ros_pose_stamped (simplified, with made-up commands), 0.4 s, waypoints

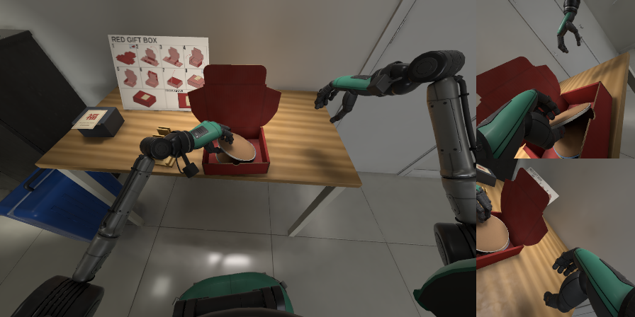R 545 -331 955, 16 7 -99, 92 35 17, 47, tips 15 16 124, 21 78 125, 4 77 125, -12 78 121, -28 80 109. L 540 -21 846, 30 -42 -85, -49 70 -52, 22, tips 17 -30 123, 21 -68 125, 3 -65 125, -12 -60 121, -28 -64 109. Base. Camera 158 -10 1245, 63 -9 -77, -12 -99 2
right_pose: {position: {x: 0.5452, y: -0.3309, z: 0.9548}, orientation: {x: 0.563, y: 0.822, z: 0.073, w: 0.045}}
right_gripper: {position: 0.0466}
right_thumb: {thumb_x: 0.0150, thumb_y: 0.0159, thumb_z: 0.1242}
right_index: {index_x: 0.0208, index_y: 0.0778, index_z: 0.1250}
right_middle: {middle_x: 0.0044, middle_y: 0.0773, middle_z: 0.1253}
right_ring: {ring_x: -0.0122, ring_y: 0.0781, ring_z: 0.1214}
right_little: {little_x: -0.0279, little_y: 0.0798, little_z: 0.1091}
left_pose: {position: {x: 0.5401, y: -0.0207, z: 0.8461}, orientation: {x: -0.291, y: 0.918, z: -0.257, w: 0.084}}
left_gripper: {position: 0.0218}
left_thumb: {thumb_x: 0.0166, thumb_y: -0.0296, thumb_z: 0.1233}
left_index: {index_x: 0.0208, index_y: -0.0677, index_z: 0.1252}
left_middle: {middle_x: 0.0030, middle_y: -0.0651, middle_z: 0.1251}
left_ring: {ring_x: -0.0125, ring_y: -0.0603, ring_z: 0.1212}
left_little: {little_x: -0.0279, little_y: -0.0645, little_z: 0.1093}
base: {forward: 0.0000, left: 0.0000, turn_left: 0.000}

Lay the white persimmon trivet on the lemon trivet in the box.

right_pose: {position: {x: 0.5451, y: -0.3308, z: 0.9549}, orientation: {x: 0.563, y: 0.822, z: 0.073, w: 0.045}}
right_gripper: {position: 0.0468}
right_thumb: {thumb_x: 0.0150, thumb_y: 0.0157, thumb_z: 0.1242}
right_index: {index_x: 0.0207, index_y: 0.0780, index_z: 0.1251}
right_ring: {ring_x: -0.0122, ring_y: 0.0782, ring_z: 0.1214}
right_little: {little_x: -0.0279, little_y: 0.0799, little_z: 0.1091}
left_pose: {position: {x: 0.5401, y: -0.0170, z: 0.8163}, orientation: {x: -0.298, y: 0.934, z: -0.184, w: 0.064}}
left_gripper: {position: 0.0491}
left_thumb: {thumb_x: 0.0137, thumb_y: -0.0098, thumb_z: 0.1235}
left_index: {index_x: 0.0207, index_y: -0.0775, index_z: 0.1252}
left_middle: {middle_x: 0.0037, middle_y: -0.0755, middle_z: 0.1255}
left_ring: {ring_x: -0.0125, ring_y: -0.0758, ring_z: 0.1217}
left_little: {little_x: -0.0275, little_y: -0.0782, little_z: 0.1087}
